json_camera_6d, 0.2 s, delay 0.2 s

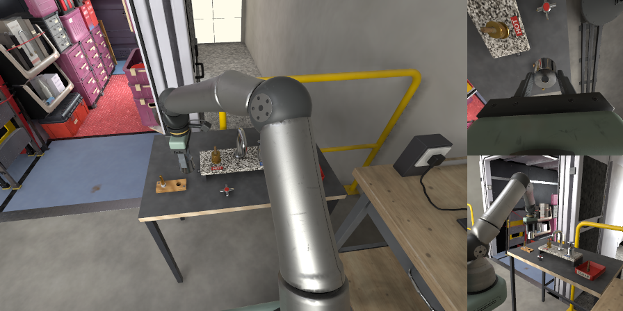R -168 10 774, 0 71 70, 0 70 -71, 50. Base. Head -8 44. Camera 736, 0 -72 -70
{"arm": {"position": [-0.168, 0.010, 0.774], "rotation": [1.000, -0.002, -0.001, 0.001, 0.699, -0.715], "gripper": 0.050}, "base": [0.000, 0.000, 0.000], "head": [-0.147, 0.770]}

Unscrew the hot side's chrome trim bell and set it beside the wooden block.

{"arm": {"position": [-0.201, 0.097, 0.803], "rotation": [0.657, 0.524, -0.542, -0.754, 0.455, -0.474], "gripper": 0.040}, "base": [0.000, 0.000, 0.000], "head": [-0.148, 0.770]}
